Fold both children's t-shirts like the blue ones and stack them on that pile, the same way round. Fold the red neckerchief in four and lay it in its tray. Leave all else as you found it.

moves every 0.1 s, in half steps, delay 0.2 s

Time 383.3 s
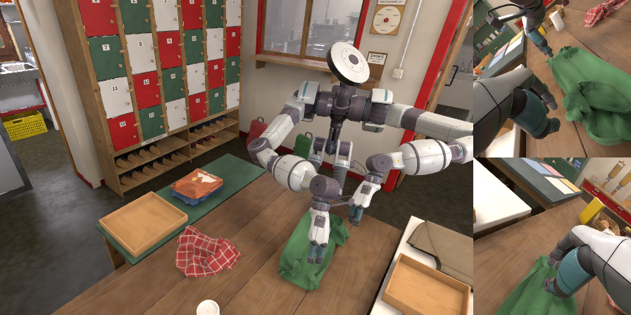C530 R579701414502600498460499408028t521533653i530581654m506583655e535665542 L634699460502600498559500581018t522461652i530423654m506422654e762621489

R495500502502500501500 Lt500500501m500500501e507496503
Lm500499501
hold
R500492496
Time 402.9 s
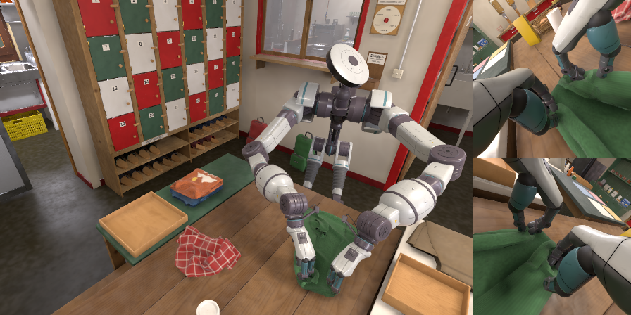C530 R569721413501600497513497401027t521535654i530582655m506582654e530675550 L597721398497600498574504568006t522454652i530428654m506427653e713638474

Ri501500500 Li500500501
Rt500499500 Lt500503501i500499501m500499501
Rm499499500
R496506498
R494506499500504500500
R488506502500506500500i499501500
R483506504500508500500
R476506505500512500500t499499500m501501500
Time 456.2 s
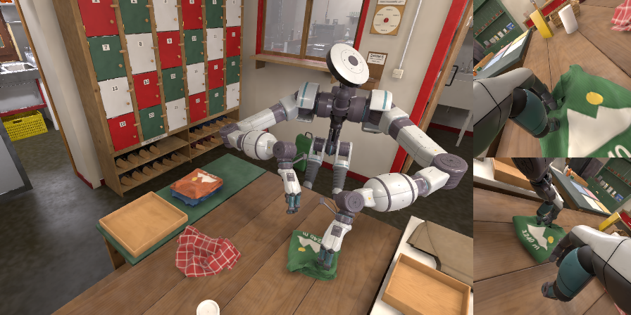C530 R567699480500600500510500400048t521524653i530592654m506591655e497670597 L593719421496600494550507586017t521461653i530424654m506423654e719649476

hold
hold
Lm500499500
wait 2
Lt500502500i501497499m500497500
L496504498t500507500i501493499m500493500
L495504496t500512500i500488499m500488500
L496504494t501516501i500484500m500484500
L498504495t501519500i500482500m500482500
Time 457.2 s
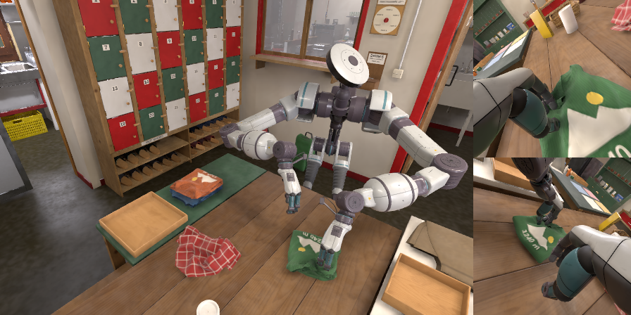C530 R567699480500600500510500400048t521524653i530592654m506591655e497670597 L593719421496600494550507586021t521462653i530421654m506421654e719649476

L498504495t501520499i500482499m500481499
L498504495t501522499i500483499m500482499
L498502495t501522499i500492501m500483499
L498502495t501521498i500496501m500485499
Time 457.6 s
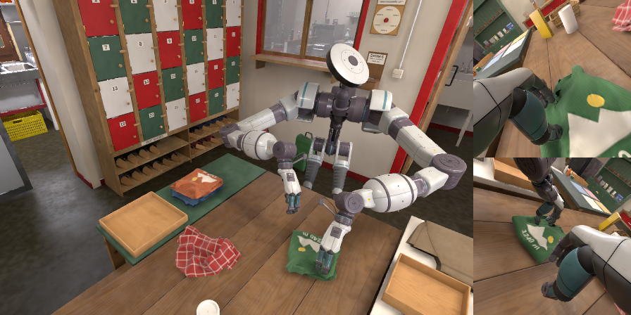C530 R567699480500600500510500400048t521524653i530592654m506591655e497670597 L592720420496600494551507586057t521479653i530401654m506402654e718649475

L496504494t501519498i500497501m500495501
L496504494t500514498m500501501
L498502495t500509500m500502502
L498502495t499491503i499505500m500501501
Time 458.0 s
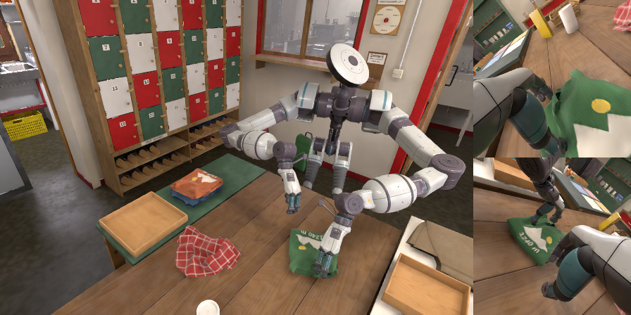C530 R567699480500600500510500400048t521524653i530592654m506591655e497670597 L591720419496600494551507586092t522500651i530392654m506384653e717649475

L498502495t499481503i499509500m500502500
L498504495t499493502i500499500m500501500
L496504494t500495500m500502500
L496506494t500497500
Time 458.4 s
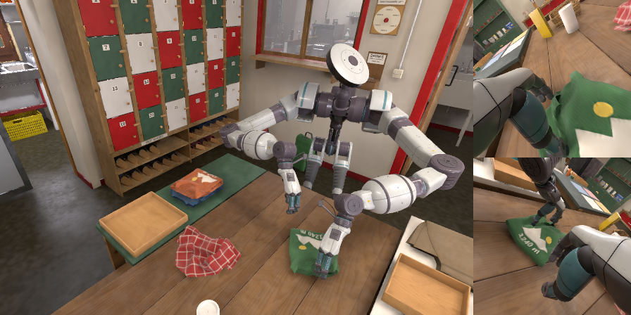C530 R567699480500600500510500400048t521524653i530592654m506591655e497670597 L590720418496600495550506586093t522504653i530394654m506386654e716649475

L496504494t500494500
L497504492t501493500i500499500m500501500
L497504492t501493500
L497504492t501494501
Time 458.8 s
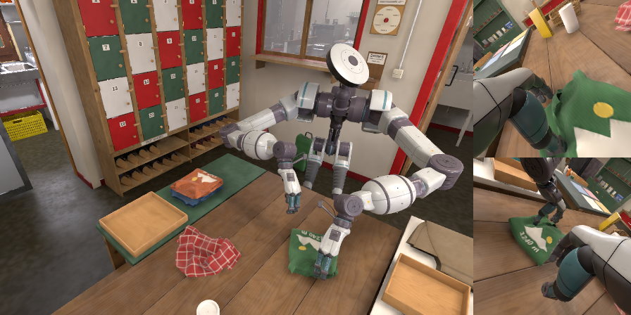C530 R567699480500600500510500400048t521524653i530592654m506591655e497670597 L590720417496600495550506586092t521501653i530389654m506388654e715649475

L497504492t501494501
L497504492
L496504494
L496504494
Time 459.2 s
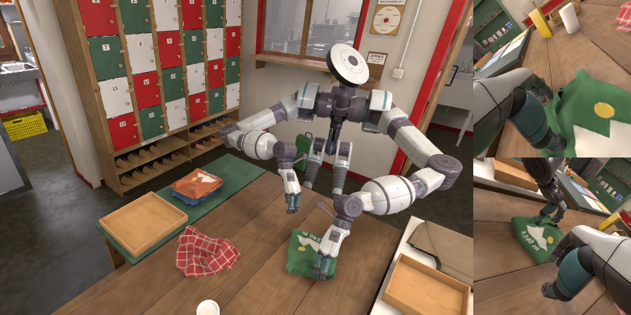C530 R567699480500600500510500400048t521524653i530592654m506591655e497670597 L589720416497600495551506586088t521496653i530389655m506388654e714649475

L497504492
hold
hold
L499506497
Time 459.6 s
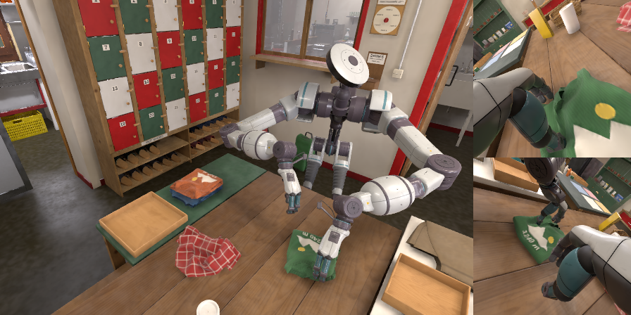C530 R567699480500600500510500400048t521524653i530592654m506591655e497670597 L588720415496600495551506586086t521495653i530389655m506388654e713649475

Lt500497500
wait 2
R501500498 L501498498t500498500
R502500494 L501488498t500498501
R504500491 L500474500
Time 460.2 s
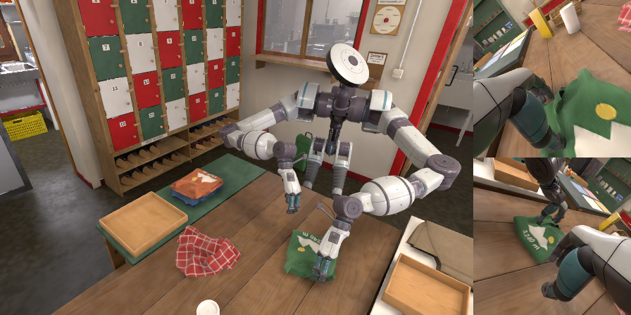C530 R567699480500600500510500400048t521524653i530592654m506591655e497670597 L588720414496600495550506586086t521495653i530389655m506388654e712650475

R506502487 L500460500
R509500484 L500452500t500501500
R510500482 L500454500t500502499e503472497
R507500488 L500472500
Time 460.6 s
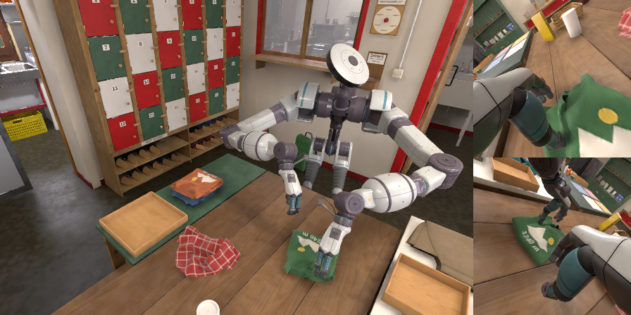C530 R568699478500600500510500400048t521524653i530592654m506591655e498670595 L588713414496600494550507586084t522493654i530389655m506388654e713648475

hold
Lt500501500
hold
R501500498 L500498500500502500500t500497500i500502500m500502500
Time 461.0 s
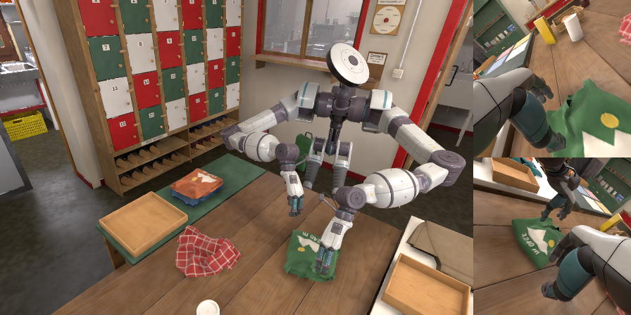C530 R569699476500600500510500400048t521524653i530592654m506591655e499670592 L588709414496600494551507586086t521495653i530389654m506388654e714644474

R507500488498504499500 L504488506500506500500t500493500i500506500m500505500
R516500478496506500500 L510478513500510500500t500490500i500509500m500508500
R522502470496508500500 L521476527500512500500t500489500i500511500m500510500
R523504466496510500500e517506466 L532480542500514500500t500489500i500511500m500511500
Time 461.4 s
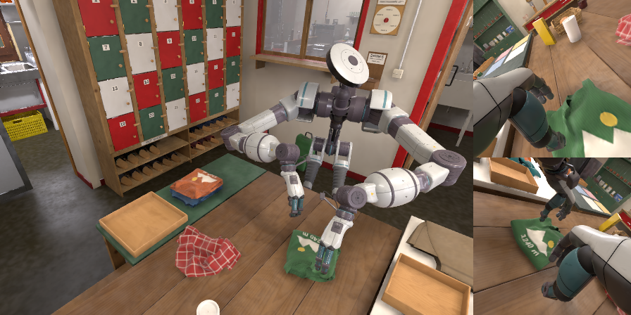C530 R569699475500600500509500400048t521524653i530592654m506591655e499671592 L588708415496600494552507585082t521493653i530391654m506390654e715644474

R525504463496510500500 L544484556500516500500t500490500i500511500m500512500
R523504462496510500500 L548486564500516500500t499500500i500501500m500501500e569490512
R521506466494510499500 L550490567500516500500t500496500i500503500m500501500e572488516
R520508469493510501500 L548492566502516501500t500501500i500502500m500502500e571488517
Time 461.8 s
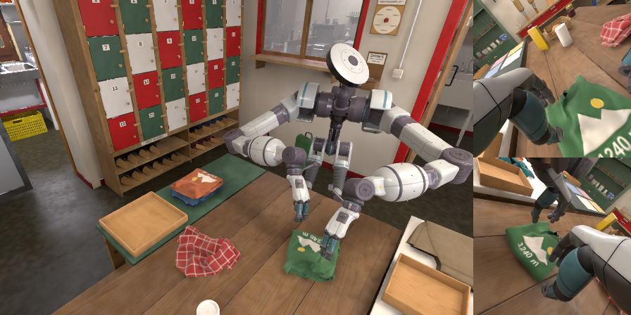C530 R575700466500600496501496400048t521524653i530592654m506591655e503673585 L596703424495600494562508578053t522479653i530406655m506405654e725642476

R515510476493510501500 L541494561502516501500t500496500m500505500
R512512483496508500500 L535498554502514501500t500498500m500501500
R506518492496506500500 L526508542500510500500t500493499i500504499m500501499
R501526498 L517520531t500499500i500501500m500501500
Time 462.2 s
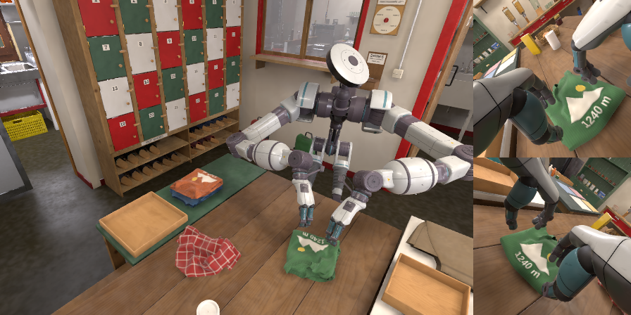C530 R578702460500600492494492400048t521524653i530592654m506591655e508676579 L605701438494600493570509571050t521478653i530408655m506407654e739640479

R499532502 L510532522503502499500t500497500i500502500m500502500
R498532499500500500500 L508538517t500502501i500498501
R500524500 L504532511t500501500e506508502
R500516500 L502522505
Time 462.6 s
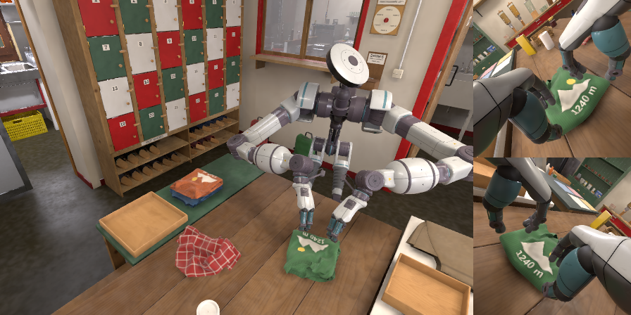C530 R579707460500600491492491401048t521524653i530592654m506591655e509679579 L609706444494600494572509569045t521474653i530410654m506408654e745642481

hold
R500502500 L501504503
hold
L500500500
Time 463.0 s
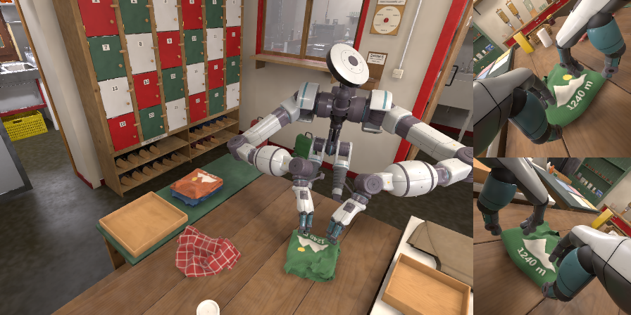C530 R579710460500600491492491401048t521524653i530592654m506591655e509681580 L609710445494600494572508569047t521476653i530408655m506408654e745644482

R500504500 L500502500
R499518502 L499518497
R499536502 L499538497
R500546500 L497548497
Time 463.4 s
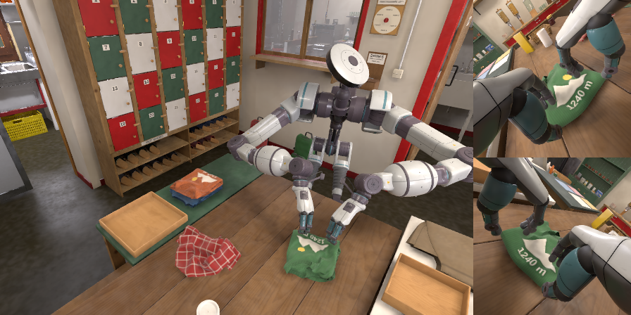C530 R579711460500600491492491401048t521524653i530592654m506591655e509681580 L609710445494600494572508569047t521476653i530408655m506408654e746644482

R502546501 L497544497
R501530503 L499528497
R502514501 L500512500
L500504500
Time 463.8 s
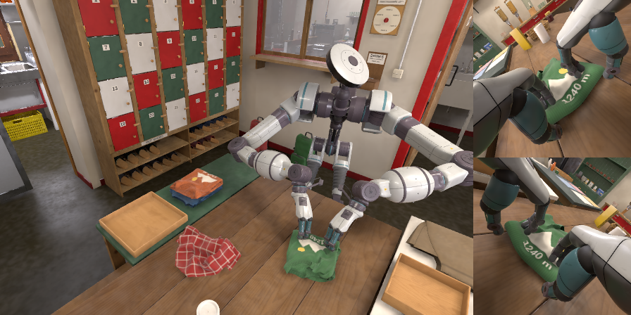C530 R579719460500600491492491401048t521524653i530592654m506591655e510685582 L609719445494600494572508568047t521476653i530408655m506408654e744649482

R500506500 L500506500
Ri500499500m500501500
Li500500499
R500504500
